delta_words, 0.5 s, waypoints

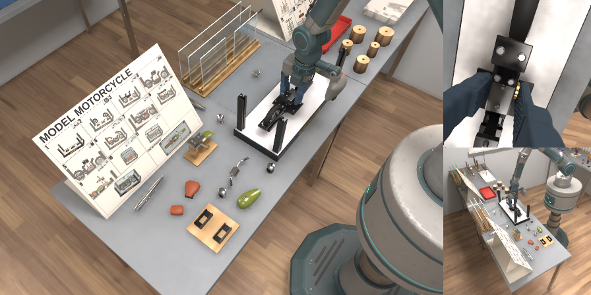R 222 870 758, 0 100 0, 78 0 -62, 34. Base. Camera 1706, -2 83 55, 100 2 0

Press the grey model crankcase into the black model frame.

R down 6 tipaway 0 close 10 B500500500
